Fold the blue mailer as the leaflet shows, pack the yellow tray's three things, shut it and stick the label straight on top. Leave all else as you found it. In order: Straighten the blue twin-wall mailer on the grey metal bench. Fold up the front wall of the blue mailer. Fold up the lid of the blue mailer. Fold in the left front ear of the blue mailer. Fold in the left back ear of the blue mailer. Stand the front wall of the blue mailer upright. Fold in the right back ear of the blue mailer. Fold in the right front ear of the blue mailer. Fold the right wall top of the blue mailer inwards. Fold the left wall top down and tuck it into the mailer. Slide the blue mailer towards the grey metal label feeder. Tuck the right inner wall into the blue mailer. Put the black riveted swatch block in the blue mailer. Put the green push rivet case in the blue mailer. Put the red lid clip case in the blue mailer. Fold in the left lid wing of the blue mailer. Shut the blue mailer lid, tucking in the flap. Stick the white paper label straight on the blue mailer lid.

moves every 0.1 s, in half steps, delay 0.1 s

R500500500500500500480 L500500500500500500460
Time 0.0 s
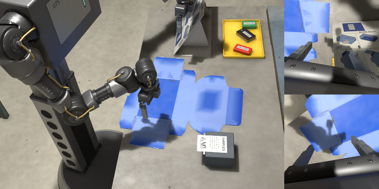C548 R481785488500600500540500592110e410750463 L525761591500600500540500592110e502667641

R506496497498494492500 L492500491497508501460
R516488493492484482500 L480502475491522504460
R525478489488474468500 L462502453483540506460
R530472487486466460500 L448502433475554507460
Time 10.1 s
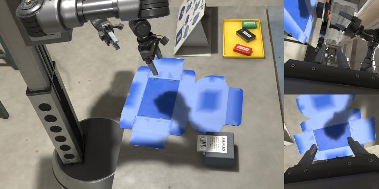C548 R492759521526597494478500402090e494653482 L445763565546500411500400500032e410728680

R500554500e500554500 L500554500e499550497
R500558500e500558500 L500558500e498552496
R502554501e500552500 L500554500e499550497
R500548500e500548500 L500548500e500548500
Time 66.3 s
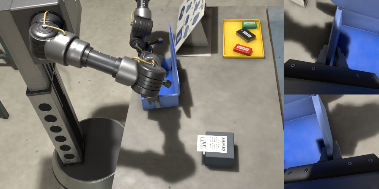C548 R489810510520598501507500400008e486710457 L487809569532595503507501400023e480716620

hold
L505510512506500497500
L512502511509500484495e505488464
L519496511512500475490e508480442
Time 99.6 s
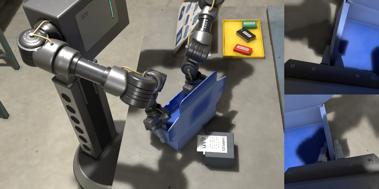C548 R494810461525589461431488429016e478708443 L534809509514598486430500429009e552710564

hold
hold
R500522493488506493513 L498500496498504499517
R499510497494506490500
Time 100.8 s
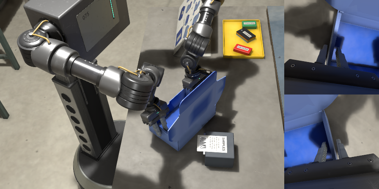C548 R492797464521595476428498430029e475696432 L534798509514598484429499430026e554702565

R492468509 L500468500
R500486504505500503500 L502488501
hold
hold
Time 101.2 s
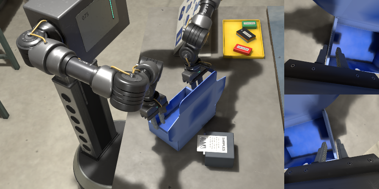C548 R490790466515598485428500430029e472690426 L534789509515598485429500430026e555696565

hold
hold
R497502501
R498502499
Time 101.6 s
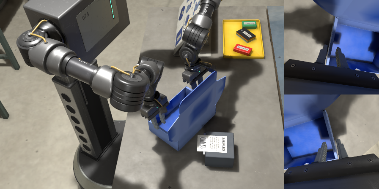C548 R490789466515598485428500431029e472690426 L534789509514598485429500430026e555696565

R498502499
hold
hold
R489494487521518500536 L511498518500500500540
R480486475538536501500 L525498540500500500540
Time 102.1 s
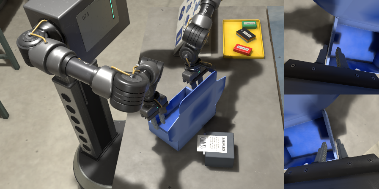C548 R490790466515598485428500431029e472690425 L534789509514598485429500430026e555696565

R474480462553548500500 L545496567500500500540e515484582
R473480463554548499500 L554496582500500500533e514484605
R474478464554548499500 L564494594
R479476467553548500500 L563494599
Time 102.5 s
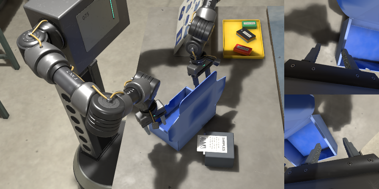C548 R486787460514598511412517455065e452691403 L541789520515598485428500430070e558693578

R488474465553548500500 L565494600
R491474463553548500500e364516443 L564494597
R496476459554548499500 L564494597
R501474459554548499500 L563494596
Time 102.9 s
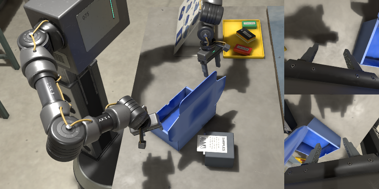C548 R483782453522590538404526493065e425695389 L554788539514598485428499430075e557692602

R506474457553548500500 L563496599e471484594
R513472457553548500500 L566496598
R517472454553548500500 L566496598
R519472451554550499500 L566494598
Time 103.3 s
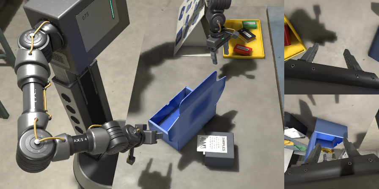C548 R484777445537573558408521533065e404700384 L566787557514598485428499430075e551689621

R519470451554548499500 L564496597
R517474454549544498500 L564496594500502500500
R512482468532530500500 L564502597499504497500
L565506595499506497500
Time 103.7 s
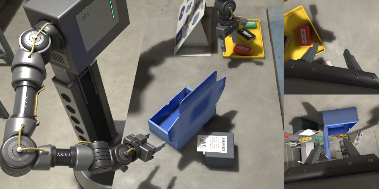C548 R487771436557550565424504565065e391705384 L578786576514598484428499431075e545688635

L564512597499508497500e481498529
L565514595497512498500e486500520
L564516594498514496500e490504513
L562520593498516496500e499512502
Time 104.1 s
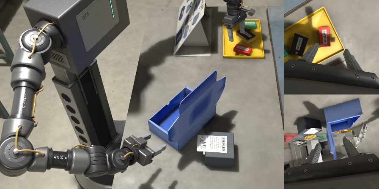C548 R488770434561547564428500569065e389706385 L591788595514597482424499435075e541688641

L562522593498518496500e506514490
L562522589496518495500e511518481
L551520575496516495500e516516477
L540514555498512496500e514518476
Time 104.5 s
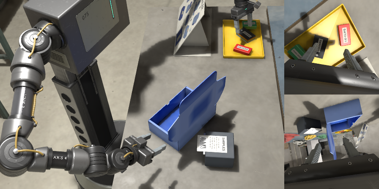C548 R488770434561547564428500569065e389706385 L603792612514597478417499444075e541690640

R500500500 L522506531
hold
hold
hold
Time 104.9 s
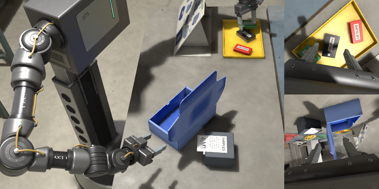C548 R488770434561547564428500569065e389706385 L608794620514596476414500449075e543693636

hold
hold
hold
R502498501
hold
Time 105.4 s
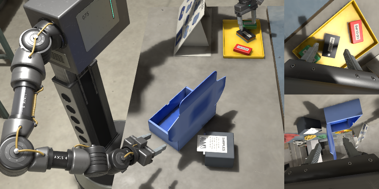C548 R488770434561547564428500569065e389706385 L608793620514596476414500448075e543693637

L500500500
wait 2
L498518499
L499538497
L499558497
